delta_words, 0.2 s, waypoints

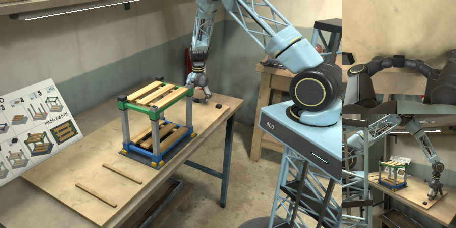R 134 698 1442, 1 100 0, -83 1 56, 23, tips 0 -25 157, 30 124 158, 0 22 159, -30 122 159. Base. Camera 718, -1 47 88, 100 2 0

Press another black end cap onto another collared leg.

R right 1 up 2 near 1 tipaway 0 close 17t500514493i500493506m500478487r500492507 B500500500
